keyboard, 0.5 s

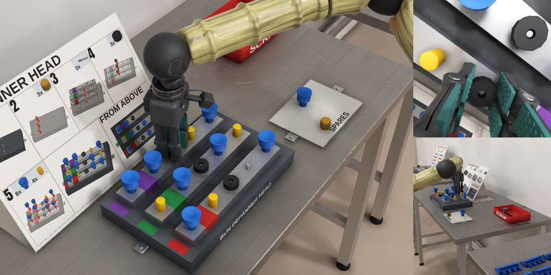R -71 937 929, 0 100 0, -30 1 -95, 27. Base. Camera 1871, 0 70 71, 100 0 0

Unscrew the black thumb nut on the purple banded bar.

> q56 x10
